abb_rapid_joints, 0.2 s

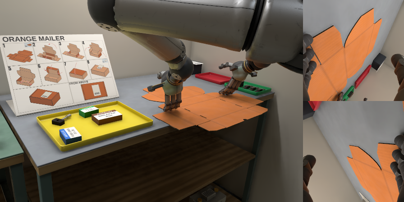R joints 102 46 -123 97 -21 -31 -41, 752 -243 73, 81 9 -58, -58 21 -78, 120, tips 0 -70 145, 23 68 147, 0 68 147, -23 68 147. L joints 100 46 -120 113 -23 -38 -44, 667 138 72, 77 -24 -59, 62 7 78, 120, tips 0 70 145, 23 -67 147, 0 -68 147, -23 -68 146. Torso joints 683. Base. Camera -157 633 367, 83 -44 -33, -45 -89 5
T_ROB_R: MoveAbsJ [101.7,46.2,-123.3,97.4,-21.1,-30.8,-41.0], vmax, fine, tool0;
T_ROB_R: g_MoveTo 119.6;
T_ROB_R: Set_thumb [0.0,-69.6,144.8];
T_ROB_R: Set_index [23.0,67.7,146.6];
T_ROB_R: Set_middle [0.0,67.7,146.8];
T_ROB_R: Set_ring [-23.0,68.0,146.8];
T_ROB_L: MoveAbsJ [100.4,45.7,-119.8,113.2,-23.3,-38.2,-43.6], vmax, fine, tool0;
T_ROB_L: g_MoveTo 120.1;
T_ROB_L: Set_thumb [0.0,69.5,144.9];
T_ROB_L: Set_index [23.0,-67.2,146.8];
T_ROB_L: Set_middle [0.0,-68.3,146.6];
T_ROB_L: Set_ring [-23.0,-68.0,146.3];
Set_torso [682.9];
Set_base [0.0,0.0,0.0];

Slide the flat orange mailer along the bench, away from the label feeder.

T_ROB_R: MoveAbsJ [101.9,46.5,-123.3,97.8,-21.4,-30.8,-41.0], vmax, fine, tool0;
T_ROB_R: g_MoveTo 118.2;
T_ROB_R: Set_thumb [0.0,-67.6,144.8];
T_ROB_R: Set_index [23.0,69.7,145.6];
T_ROB_R: Set_middle [0.0,66.7,146.8];
T_ROB_R: Set_ring [-23.0,67.0,146.8];
T_ROB_L: MoveAbsJ [100.4,45.8,-119.7,113.4,-23.3,-38.3,-43.4], vmax, fine, tool0;
T_ROB_L: g_MoveTo 117.9;
T_ROB_L: Set_thumb [0.0,67.5,144.9];
T_ROB_L: Set_index [23.0,-71.2,144.8];
T_ROB_L: Set_middle [0.0,-66.3,146.6];
T_ROB_L: Set_ring [-23.0,-65.0,146.3];
Set_base [0.1,-0.1,0.0];
